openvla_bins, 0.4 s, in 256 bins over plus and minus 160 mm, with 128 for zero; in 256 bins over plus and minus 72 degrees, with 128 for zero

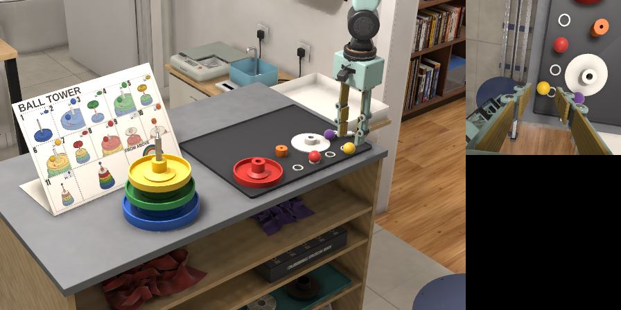R 345 -67 2020, -1 87 50, -62 -40 67, 56. Base. Camera 1888, 1 -86 -50

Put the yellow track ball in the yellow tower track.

127 148 140 128 128 128 81 128 128 128
